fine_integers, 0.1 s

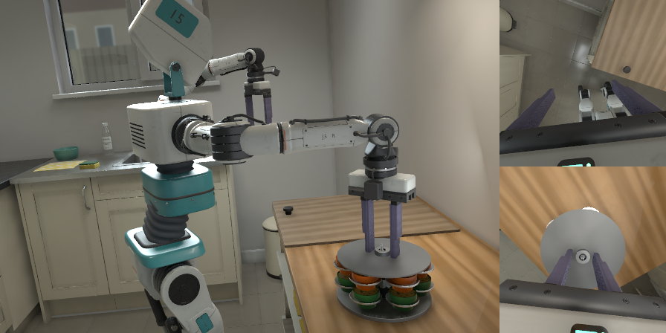R 262 -698 977, 0 0 -100, 33 -94 0, 46. L 428 103 1166, 0 0 -100, 0 -100 0, 128. Base. Camera -367 -1338 1373, 44 87 -22, 88 -47 -8
26227,-69779,97667,-30949,-5326,-35,4567,42796,10344,116576,-31414,6,-21,12800,0,0,0

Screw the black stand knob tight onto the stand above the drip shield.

26303,-69489,99967,-30955,-5305,-41,4568,42810,10336,116578,-31415,5,-21,12800,1,4,2
